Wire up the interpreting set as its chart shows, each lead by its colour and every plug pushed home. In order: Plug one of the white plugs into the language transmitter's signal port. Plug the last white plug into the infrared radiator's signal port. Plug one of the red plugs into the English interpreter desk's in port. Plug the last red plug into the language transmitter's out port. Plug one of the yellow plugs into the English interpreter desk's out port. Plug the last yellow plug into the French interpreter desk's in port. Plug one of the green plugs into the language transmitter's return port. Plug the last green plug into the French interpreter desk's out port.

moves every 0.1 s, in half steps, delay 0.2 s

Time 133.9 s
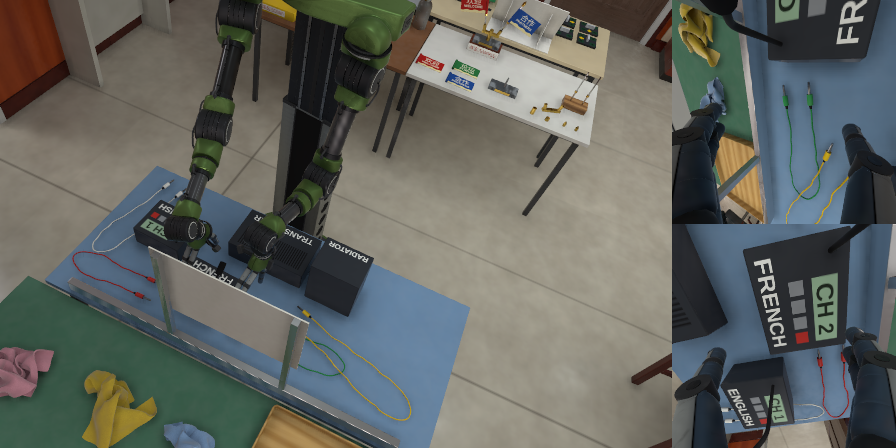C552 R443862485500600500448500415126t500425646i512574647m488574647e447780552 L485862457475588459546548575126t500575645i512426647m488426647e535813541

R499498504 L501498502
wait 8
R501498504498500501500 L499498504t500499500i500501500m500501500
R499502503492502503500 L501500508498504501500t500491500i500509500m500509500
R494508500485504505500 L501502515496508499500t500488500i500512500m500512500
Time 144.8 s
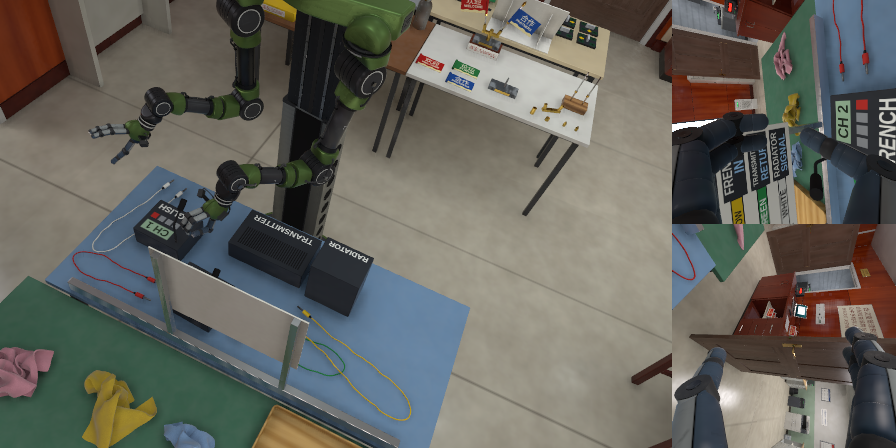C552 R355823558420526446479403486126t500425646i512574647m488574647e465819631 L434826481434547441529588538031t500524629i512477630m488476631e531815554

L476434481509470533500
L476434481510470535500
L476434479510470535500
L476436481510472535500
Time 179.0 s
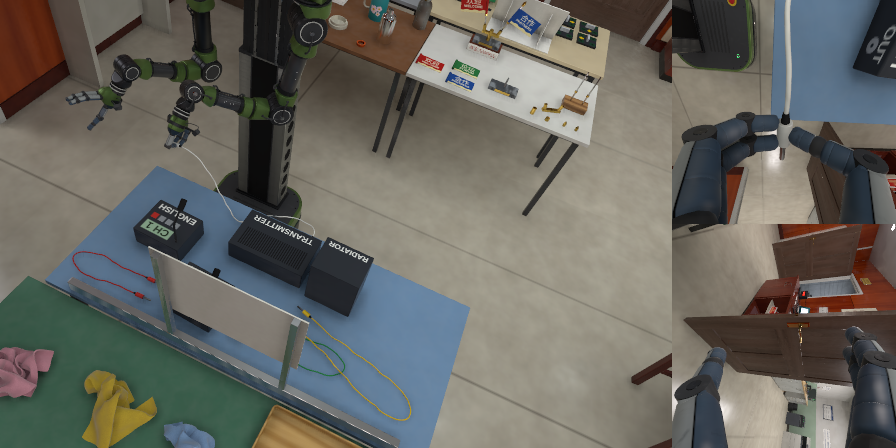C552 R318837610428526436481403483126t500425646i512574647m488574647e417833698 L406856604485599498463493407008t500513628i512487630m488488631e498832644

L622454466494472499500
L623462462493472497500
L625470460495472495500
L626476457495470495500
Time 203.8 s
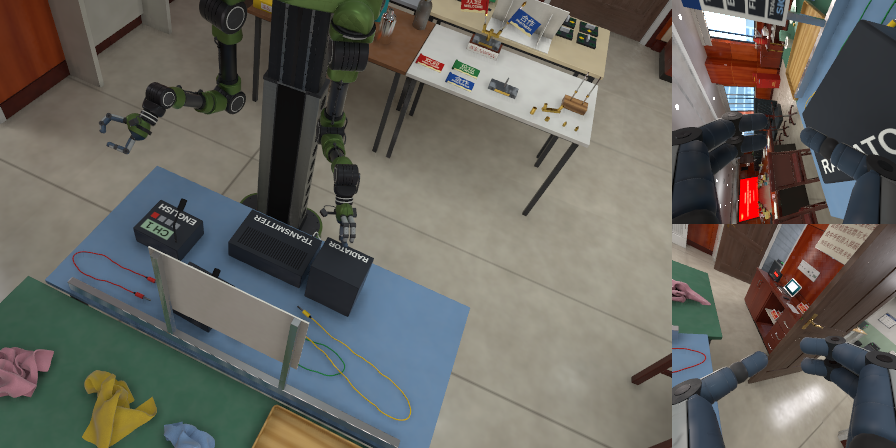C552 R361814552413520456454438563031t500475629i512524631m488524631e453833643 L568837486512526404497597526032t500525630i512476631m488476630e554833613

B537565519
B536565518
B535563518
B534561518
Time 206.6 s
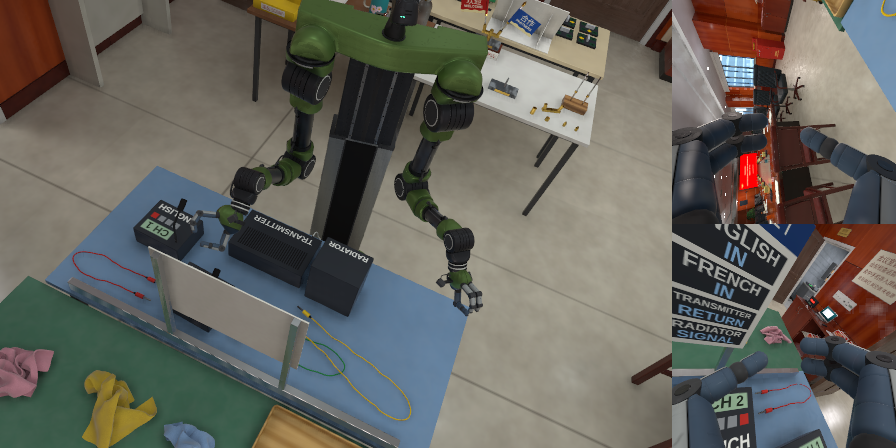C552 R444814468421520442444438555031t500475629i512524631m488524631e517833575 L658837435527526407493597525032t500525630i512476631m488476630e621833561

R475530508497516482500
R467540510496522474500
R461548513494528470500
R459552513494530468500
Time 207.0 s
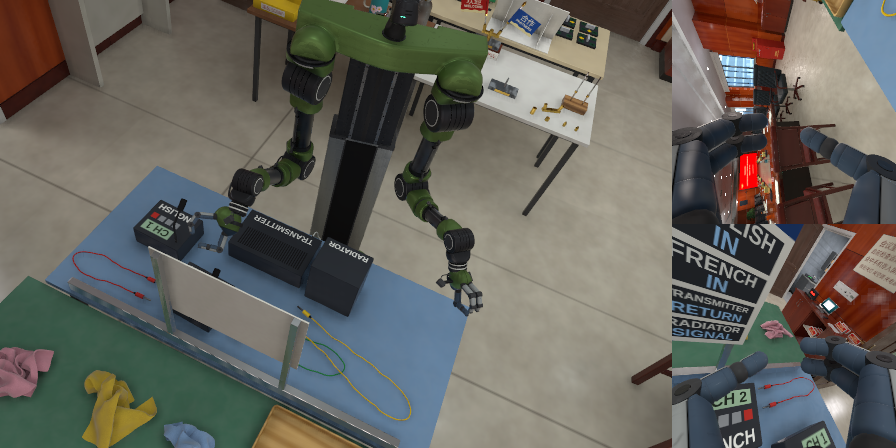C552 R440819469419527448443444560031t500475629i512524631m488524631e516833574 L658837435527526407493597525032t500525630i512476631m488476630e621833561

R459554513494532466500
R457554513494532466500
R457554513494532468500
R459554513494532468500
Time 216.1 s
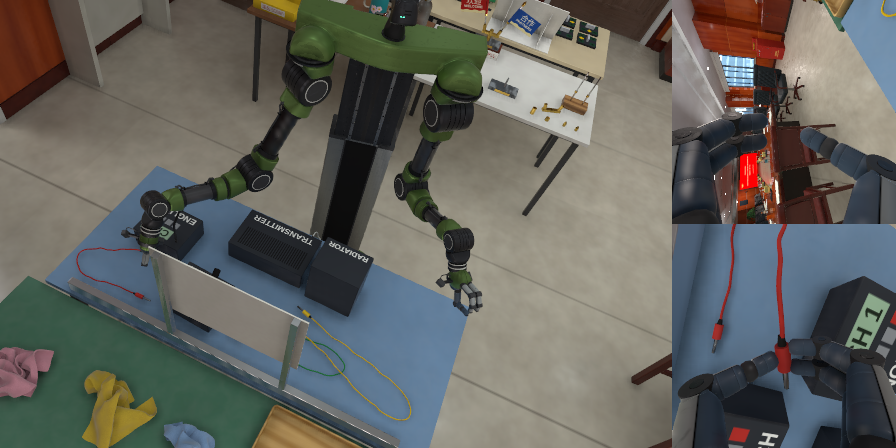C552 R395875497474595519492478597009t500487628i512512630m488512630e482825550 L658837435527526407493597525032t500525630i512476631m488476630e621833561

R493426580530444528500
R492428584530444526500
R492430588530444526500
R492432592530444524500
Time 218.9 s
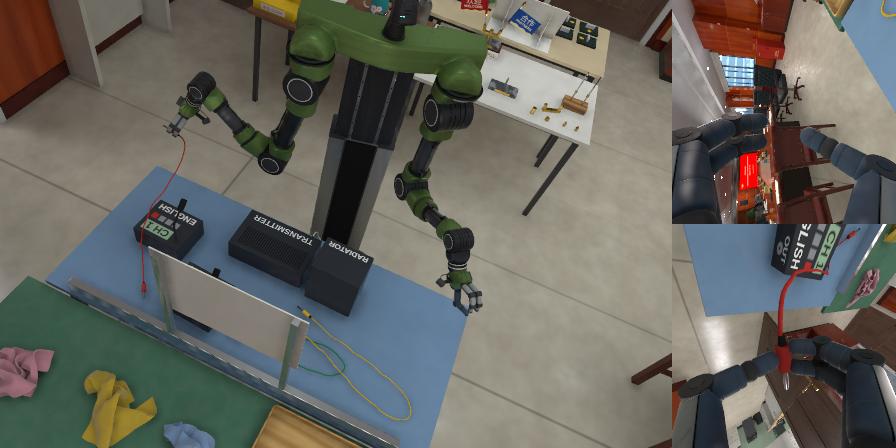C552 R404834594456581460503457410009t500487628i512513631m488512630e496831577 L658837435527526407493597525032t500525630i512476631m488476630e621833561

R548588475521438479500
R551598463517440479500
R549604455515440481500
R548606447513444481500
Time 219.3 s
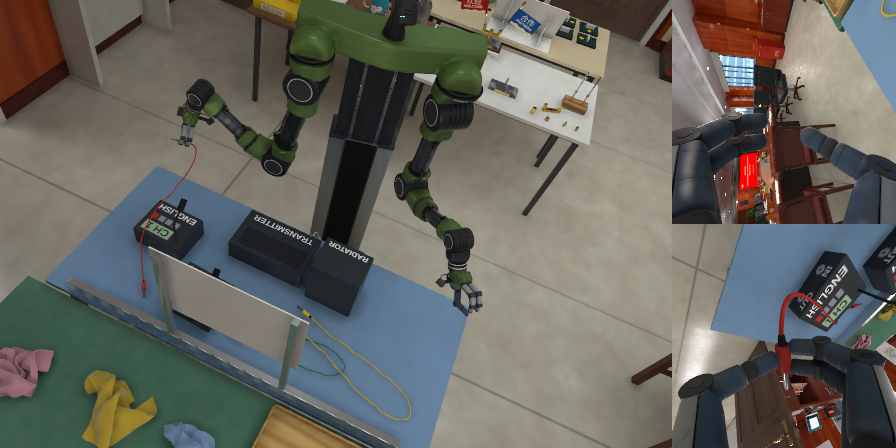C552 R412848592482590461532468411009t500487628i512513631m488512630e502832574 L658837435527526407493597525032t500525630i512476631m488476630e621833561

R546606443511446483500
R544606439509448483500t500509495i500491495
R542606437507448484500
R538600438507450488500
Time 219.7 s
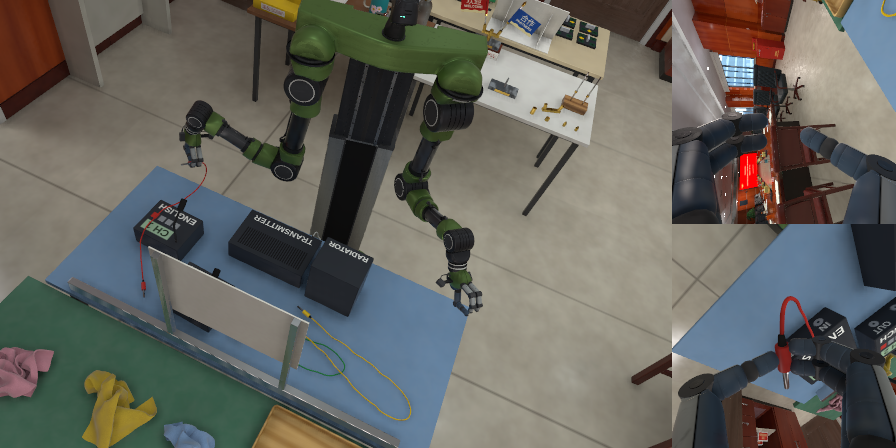C552 R421867583505594467557470424008t500487628i512513631m488512630e510833571 L658837435527526407493597525032t500525630i512476631m488476630e621833561

R527570456505466492500
R513534479
R504508496500496500500
R502500502
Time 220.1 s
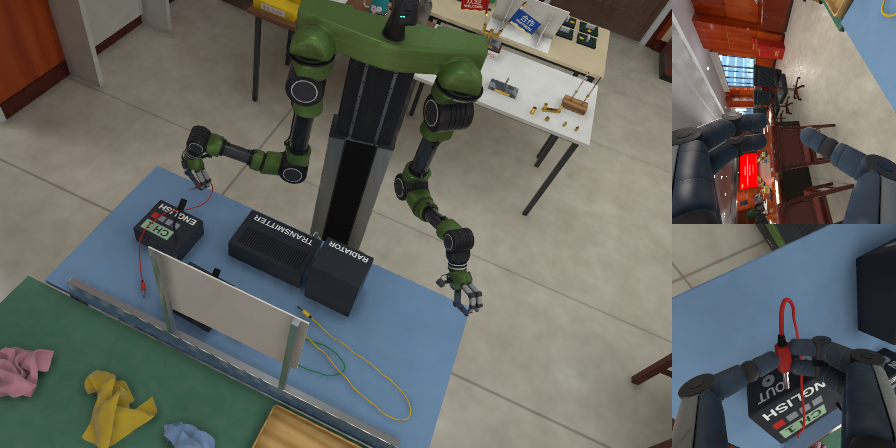C552 R427882573521594474573467440008t500487628i512513630m488512630e514833571 L658837435527526407493597525032t500525630i512476631m488476630e621833561

hold
R502504498500498500500
R509534479502484496500
R519566457504468494500
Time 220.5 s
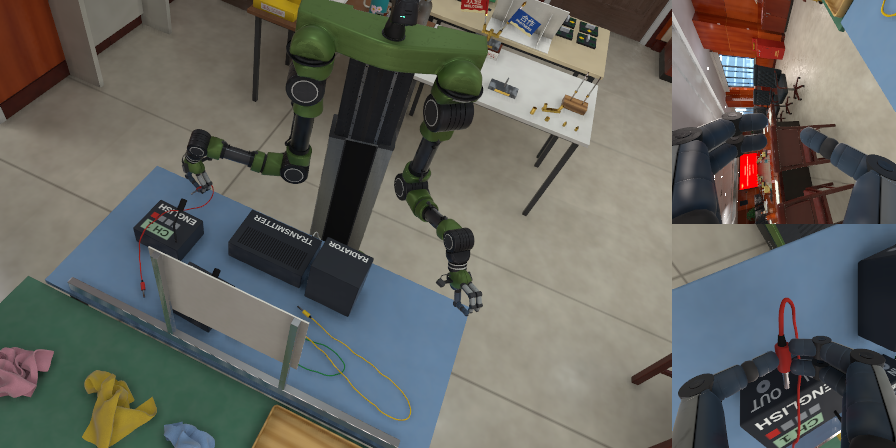C552 R427883573520594474574468441008t500487628i512513630m488512630e514833571 L658837435527526407493597525032t500525630i512476631m488476630e621833561

R522584445507464492500
R517578449504468494500
R511560463502480498500
R504542476500490500500
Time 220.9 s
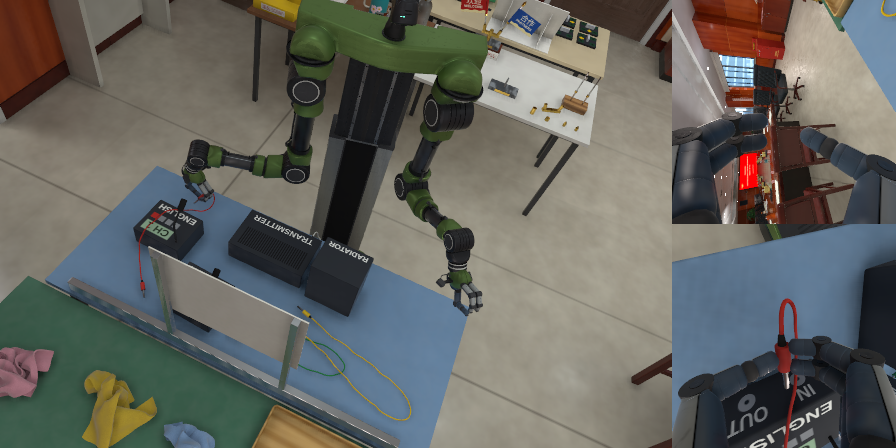C552 R430894566528594481581466453008t500487628i512512630m488512630e515833571 L658837435527526407493597525032t500525630i512476631m488476630e621833561

R501522488500496500500
hold
hold
hold
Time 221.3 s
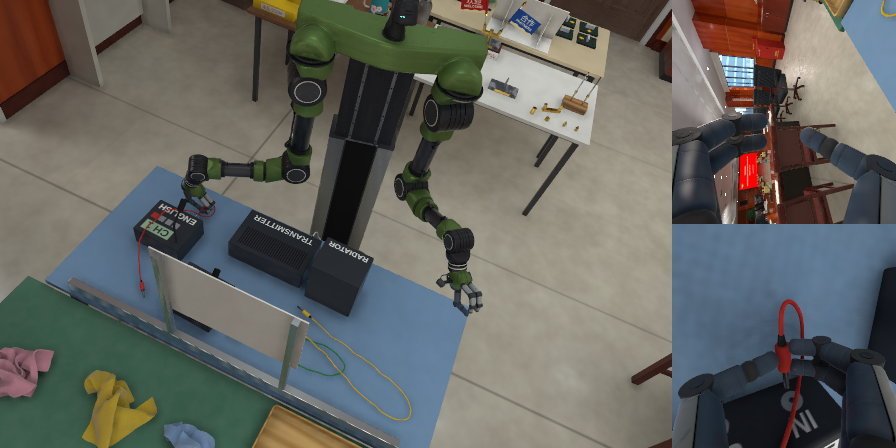C552 R431901562530594484584466458008t500487628i512512630m488512630e514833571 L658837435527526407493597525032t500525630i512476631m488476630e621833561

hold
R502500502
R504492502500502502500
R508480503500504502500
R512460501500508502500
R520440499502510502500
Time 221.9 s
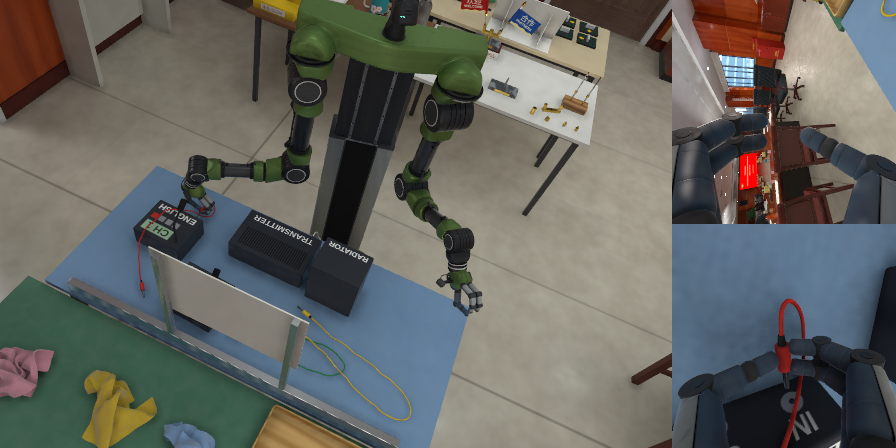C552 R431901562529594483584466458008t500487628i512512630m488512630e515833571 L658837435527526407493597525032t500525630i512476631m488476630e621833561

R526424500502512502500
R530418500502514502500
R534422496502516502500
R541432493502518502500
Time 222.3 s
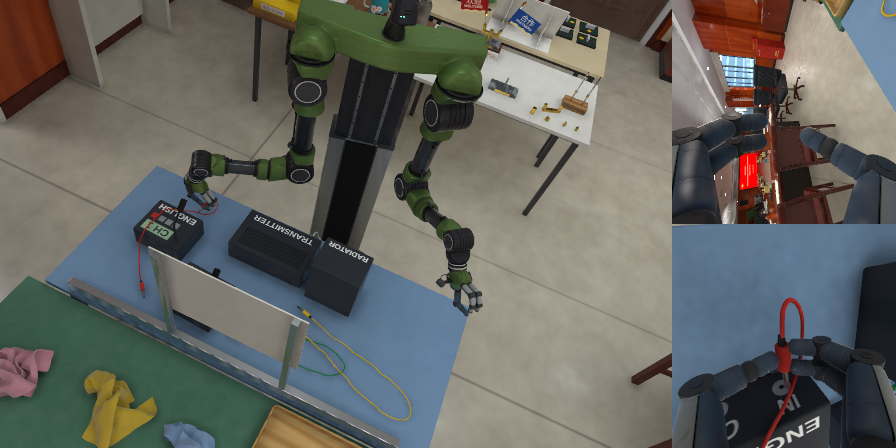C552 R434890561527595482582468452008t500487628i512512630m488512630e520833571 L658837435527526407493597525032t500525630i512476631m488476630e621833561

R553444486502522502500
R567454481502526504500
R578464473504530504500
R582470472504532504500
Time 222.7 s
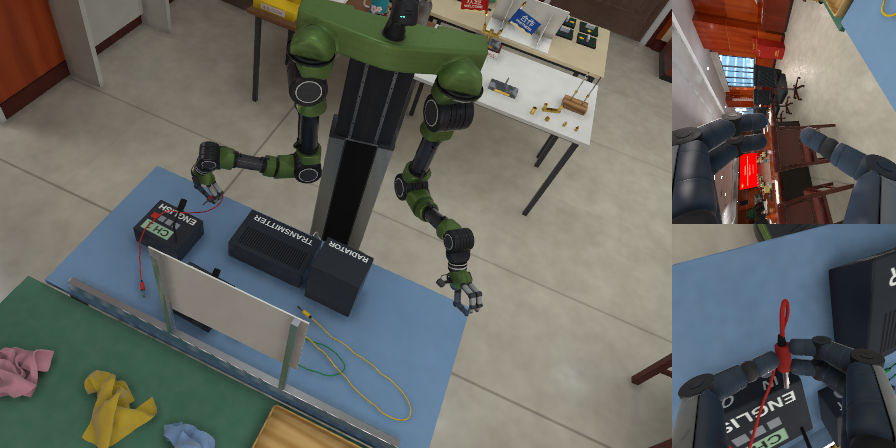C552 R442879560522596481576471442008t500487628i512512630m488512630e529832573 L658837435527526407493597525032t500525630i512476631m488476630e621833561

R574482475504530502500
R555498482502524500500
R531520492500516500500
R508542501500506500500
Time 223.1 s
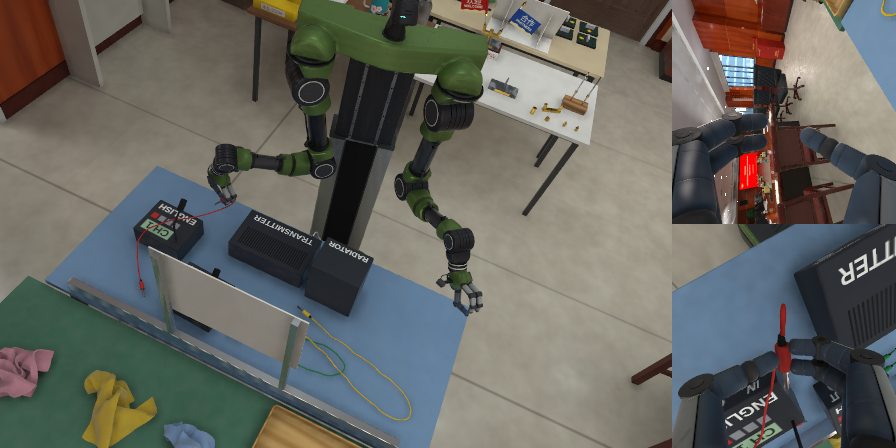C552 R455874555516597480565474428008t500487628i512512630m488512630e540829579 L659837435527526407493597525032t500525630i512476631m488476630e621833561

R494560506500498500500
R485570509
R479572513500494500500
R473570514500494500500
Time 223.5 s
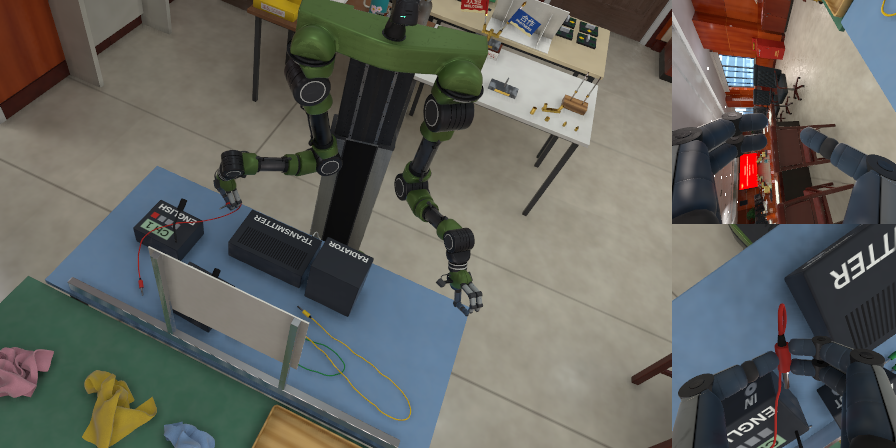C552 R457881554515597479562475426008t500487628i512512630m488512630e541829579 L658837435527526407493597525032t500525630i512476631m488476630e621833561

R469560514498492500500
R465550514498486498500
R463538512498482498500
R461528511498478498500
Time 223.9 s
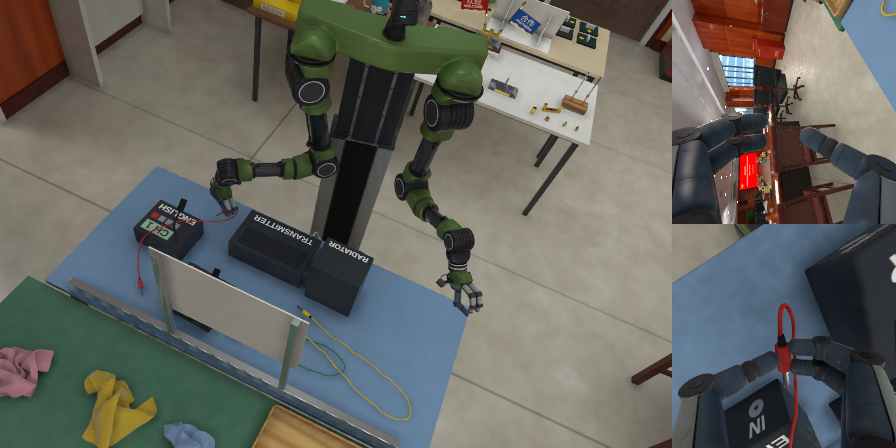C552 R452893556517596480565474429008t500487628i512512630m488512630e537830576 L658837435527526407493597525032t500525630i512476631m488476630e621833561

R459520511496478498500
R457518511496476498500
R455514511496476498500
R455514511496476496500
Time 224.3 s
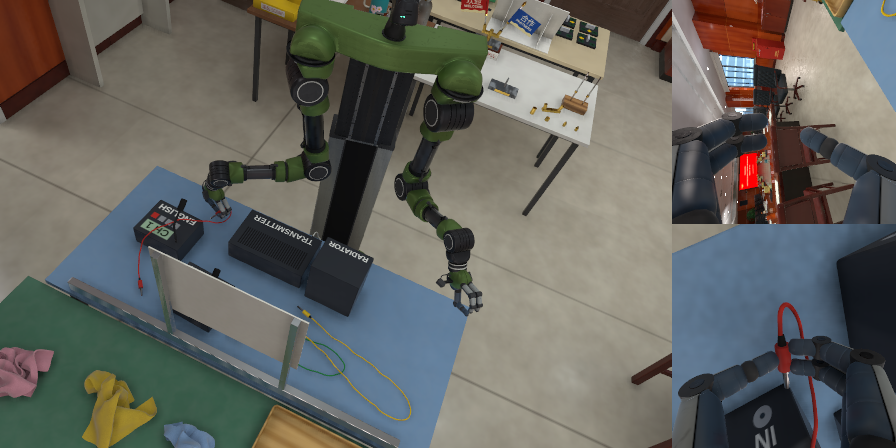C552 R445898558521596480573471438008t500487628i512512630m488512630e530832573 L658837435527526407493597525032t500525630i512476631m488476630e621833561

R455510511496478496500
R455508511498480496500
R459504509498480498500
R465502508498482498500
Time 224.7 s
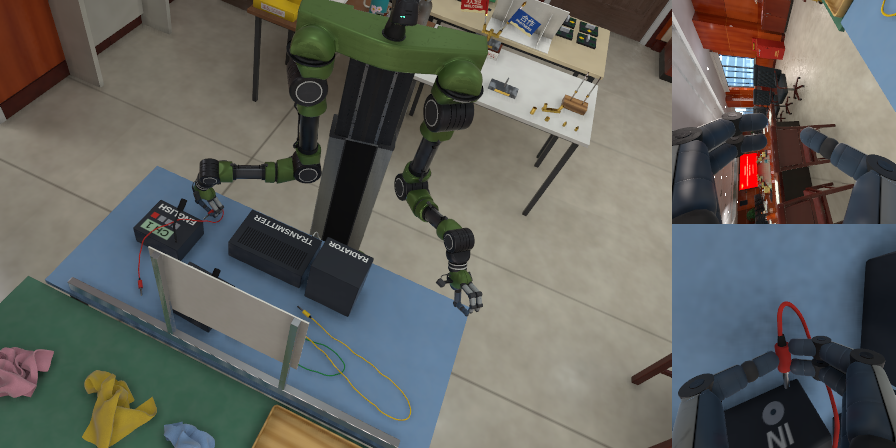C552 R438901560526595481580468450008t500487628i512512630m488512630e521833571 L658837435527526407493597525032t500525630i512476631m488476630e621833561

R476502506498488498500
R486500503
R496500502500498500500
hold
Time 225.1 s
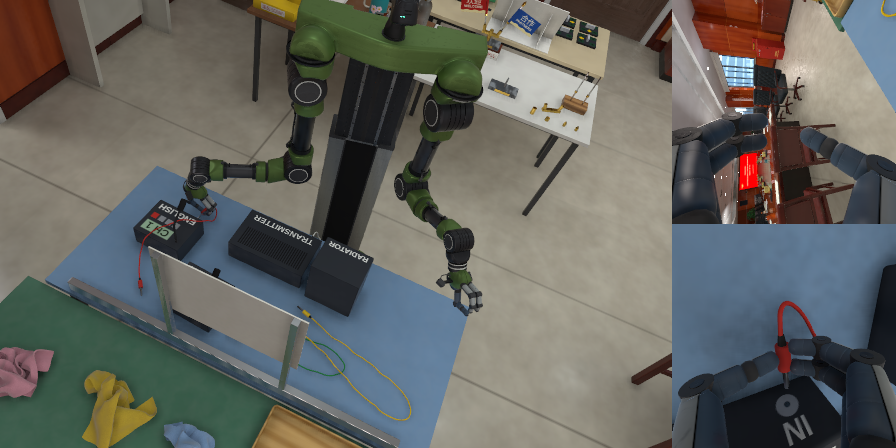C552 R432902561530594483584466458008t500487628i512512630m488512630e515833571 L658837435527526407493597525032t500525630i512476631m488476630e621833561

hold
R497496492
R493494483
R489494479
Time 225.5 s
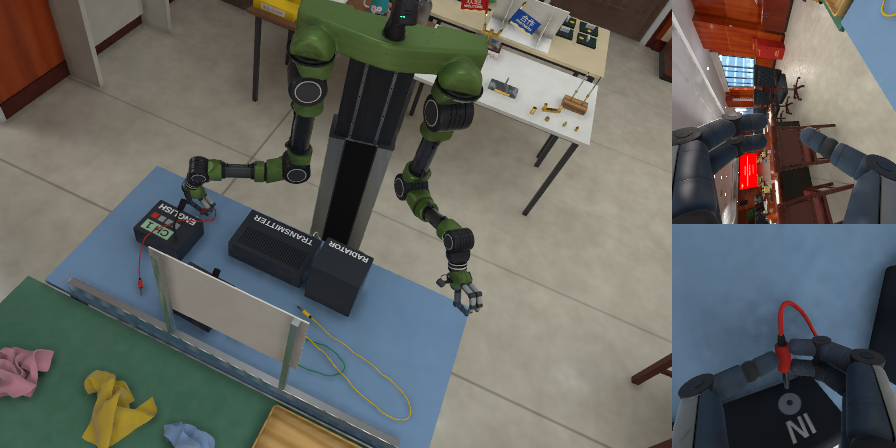C552 R431902561530594484584466459008t500487628i512512630m488512630e515833571 L658837435527526407493597525032t500525630i512476631m488476630e621833561

R489496479
R489498479
R491498479
R491498481t500508496i500491494
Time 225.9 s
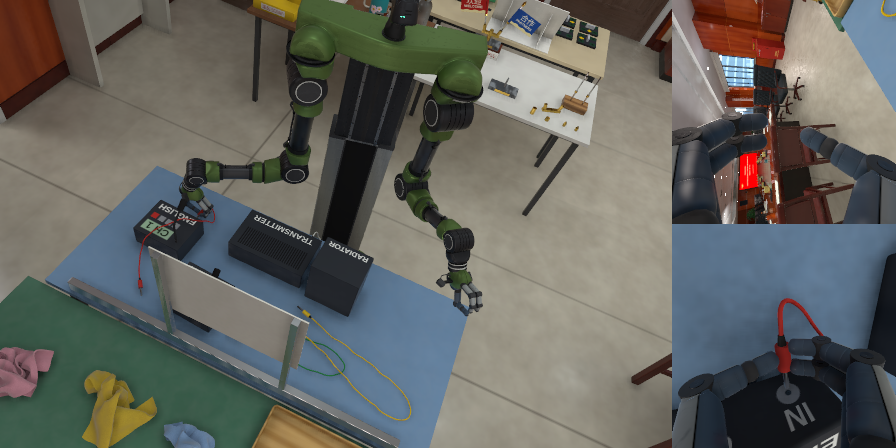C552 R429901557530594484584466459008t500487628i512512630m488512630e513833570 L658837435527526407493597525032t500525630i512476631m488476630e621833561

R489498481
R489498479
R489498479
R491498485
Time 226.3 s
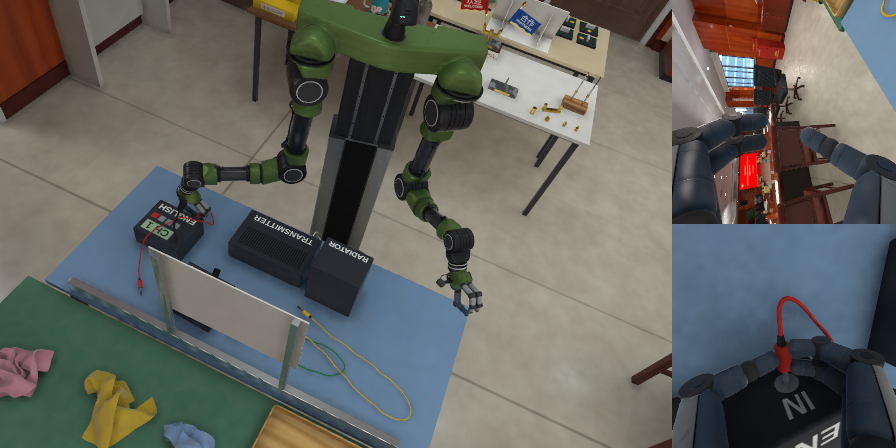C552 R428901553530594484584466459008t500487628i512512630m488512630e510833570 L658837435527526407493597525032t500525630i512476631m488476630e621833561

R493498489
hold
hold
hold
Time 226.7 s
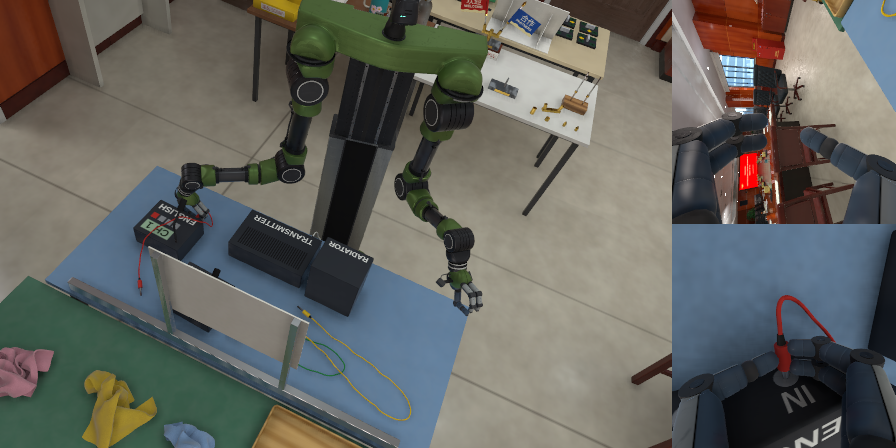C552 R427901551530594484584466458008t500486628i512512629m488512630e509833570 L658837435527526407493597525032t500525630i512476631m488476630e621833561

Rt500507497i500494497m500494497
Rt500502499i500498499m500498499
Rt500499500i500501500m500501500
Rt500498500i500502500m500502500
Rt500497500i500503500m500503500
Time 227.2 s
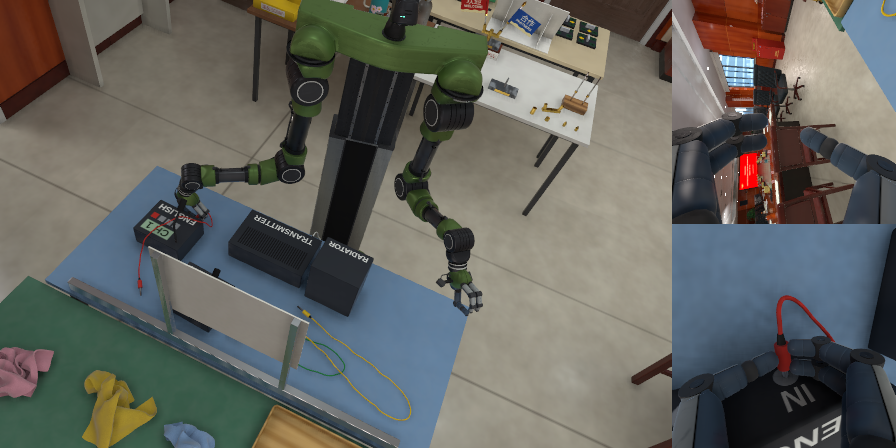C552 R427901551530594484584466458009t500486629i512512630m488512630e509833570 L658837435527526407493597525032t500525630i512476631m488476630e621833561

Rt500496500i500504500m500504500
Rt500498500i500504500m500504500
Rt500498500m500503500
R504500504t500499501i500502501
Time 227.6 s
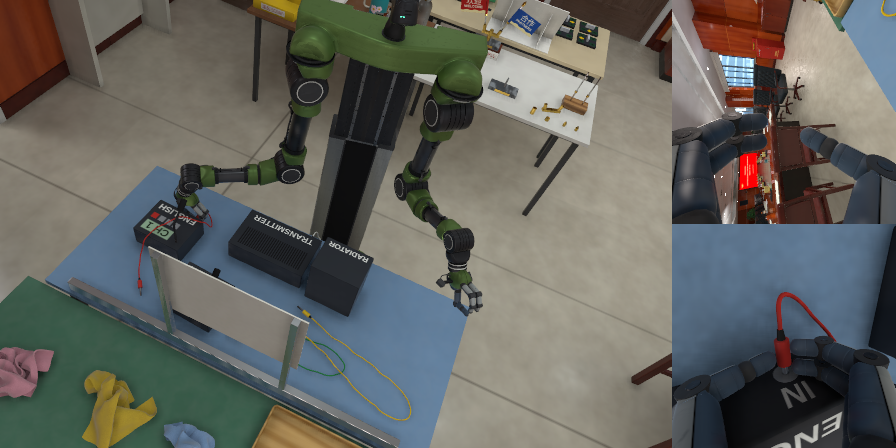C552 R426901551530594484584466459016t500482629i512516630m488516630e509833570 L658837435527526407493597525032t500525630i512476631m488476630e621833561

R511500513
R519502521
R517500521t500499500
hold
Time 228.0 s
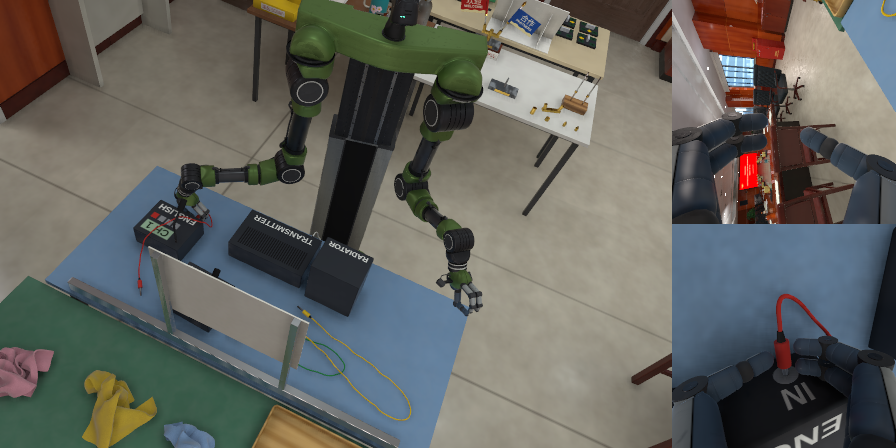C552 R427901552530594484584466459020t500481629i512518630m488518631e510833570 L658837435527526407493597525032t500525630i512476631m488476630e621833561

hold
hold
hold
hold
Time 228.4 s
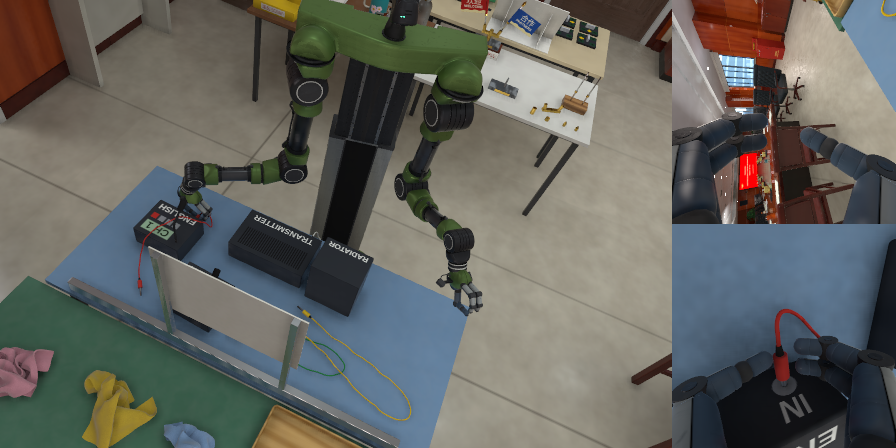C552 R429901554530594484584466459021t500480629i512518631m488518631e512833570 L658837435527526407493597525032t500525630i512476631m488476630e621833561

hold
R500500502
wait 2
R502500502
hold
R502500502
hold
R502502502500498500500
R504506502500496500500
R504506500
hold
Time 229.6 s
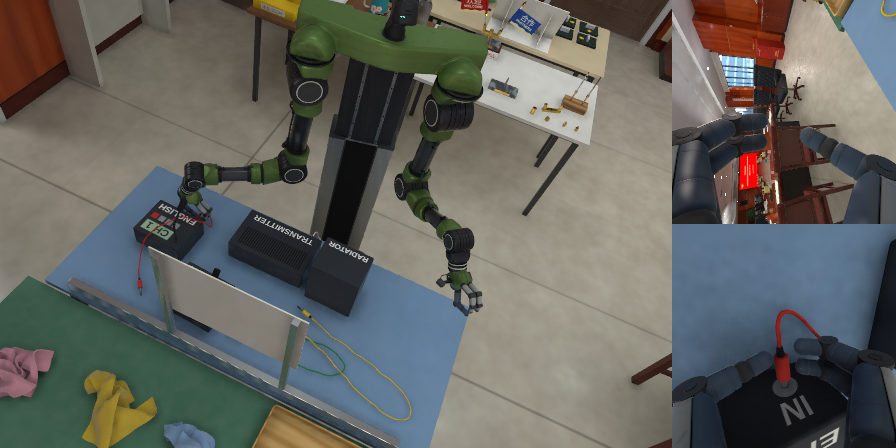C552 R429902554530594484585466459021t500480629i512518631m488518631e512833570 L658837435527526407493597525032t500525630i512476631m488476630e621833561

hold
hold
Rt500504500i500496500m500496500
Rt500505500i500495500m500495500
Rt500505500i500495500m500495500
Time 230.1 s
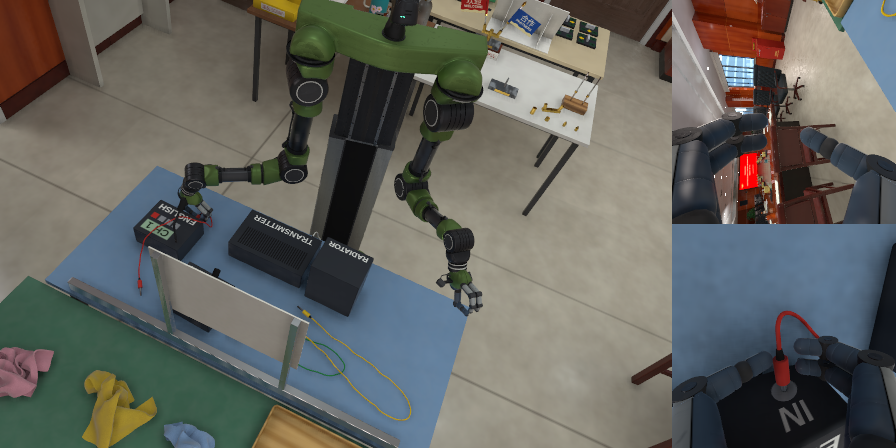C552 R429902554530594484585466460021t500480629i512518631m488518631e512833570 L658837435527526407493597525032t500525630i512476631m488476630e621833561

Rt500499500i500495500m500495500
Ri500495500m500495500
Ri500495500m500499500
Ri500495500m500501500
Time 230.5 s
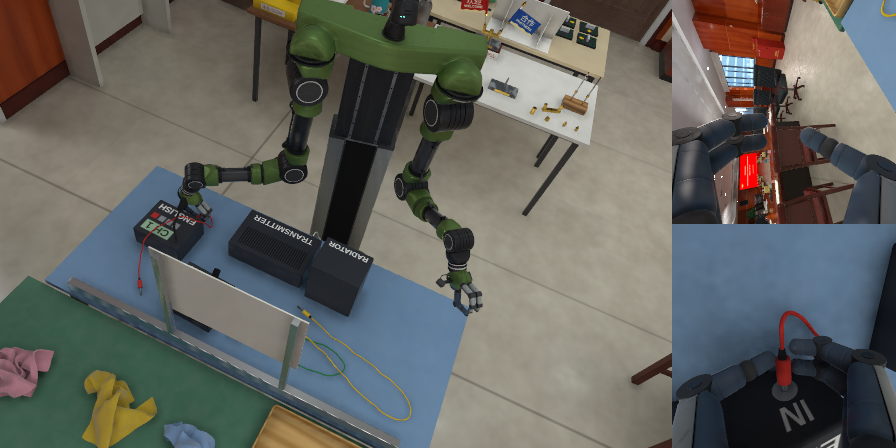C552 R429902554530594484585466460012t500483630i512512631m488512631e512833570 L658837435527526407493597525032t500525630i512476631m488476630e621833561

Ri500495500
Rt500502499i500499499m500498499
R496498494t500506497i500498498m500495498
R491498485t500509495i500496496m500492496
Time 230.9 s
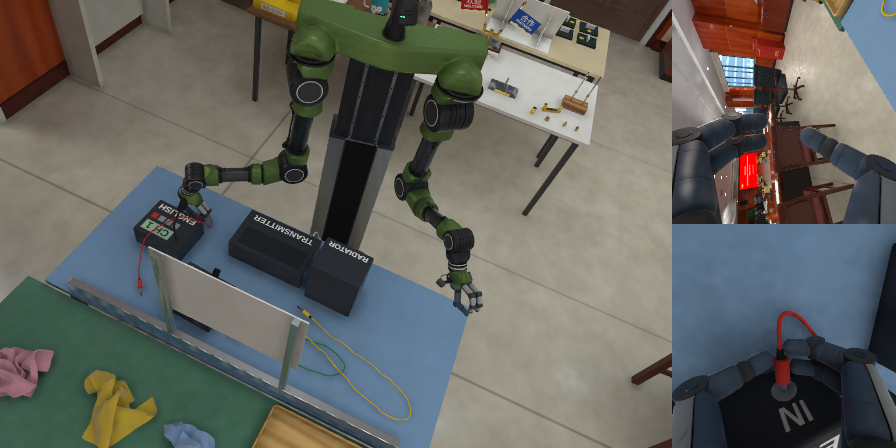C552 R429902554530594484585466460011t500481630i512507631m488512631e512833570 L658837435527526407493597525032t500525630i512476631m488476630e621833561

R488498475m500493497
R484498471t500508496i500495497
R482498467
R482496469
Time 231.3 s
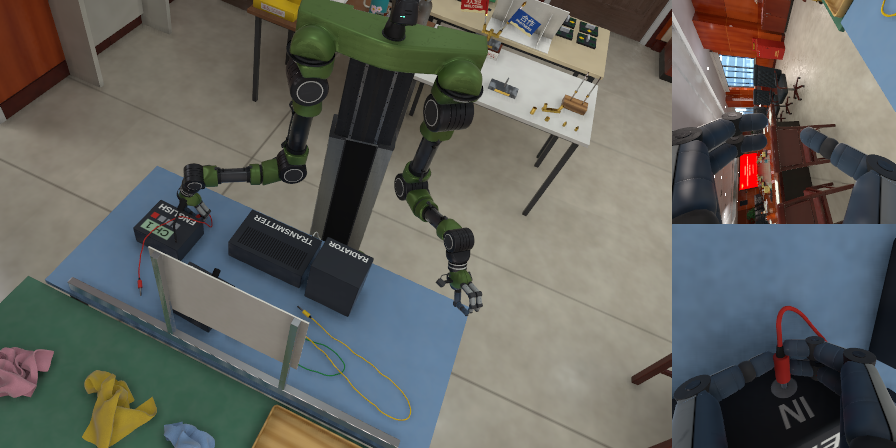C552 R429903552530594484585466460007t500484628i512507630m488510630e510833570 L658837435527526407493597525032t500525630i512476631m488476630e621833561

R484496477
hold
hold
hold
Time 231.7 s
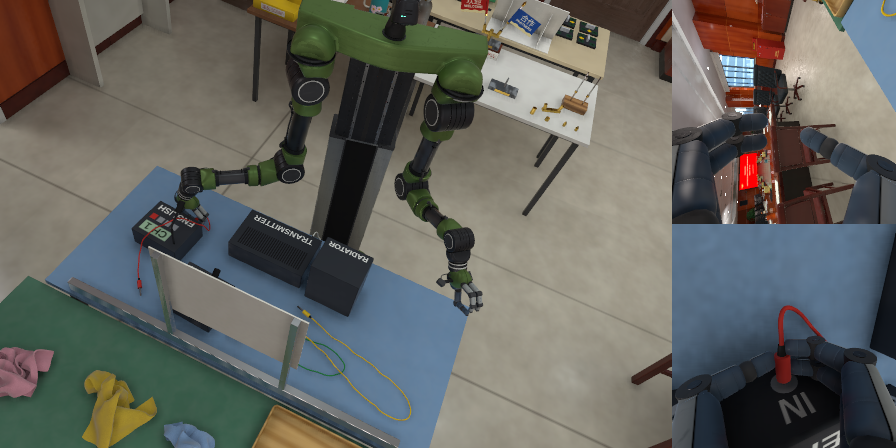C552 R427903548530594484585466460007t500485628i512508630m488511631e508833569 L659837435527526407493597525032t500525630i512476631m488476630e621833561

R496496500
R498496504
R499496508
R501496512
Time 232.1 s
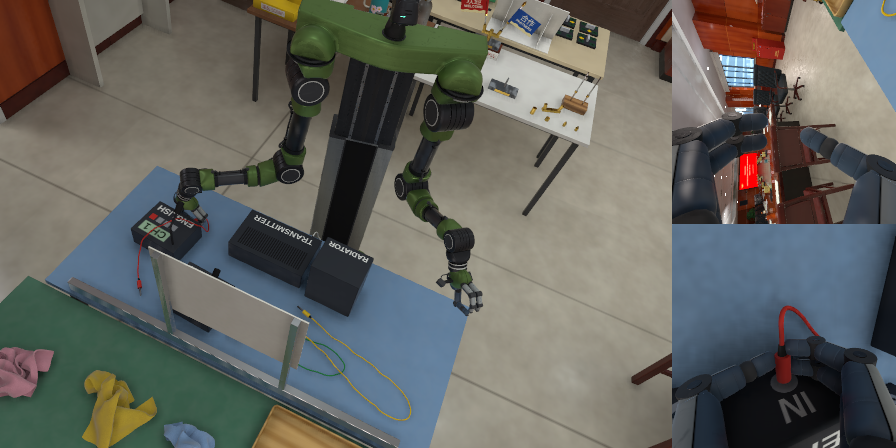C552 R427903548530594484585466460007t500485628i512508630m488511631e508833569 L658837435527526407493597525032t500525630i512476631m488476630e621833561

hold
hold
hold
hold
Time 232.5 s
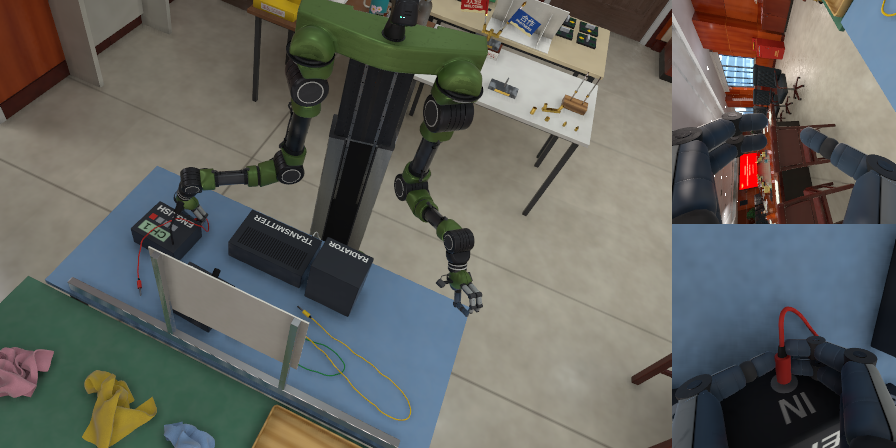C552 R427903548530594484585466460007t500485628i512508630m488511631e509833569 L658837435527526407493597525032t500525630i512476631m488476630e621833561

R504496506
hold
Rm500493496
Rt500504498i500498498m500497497
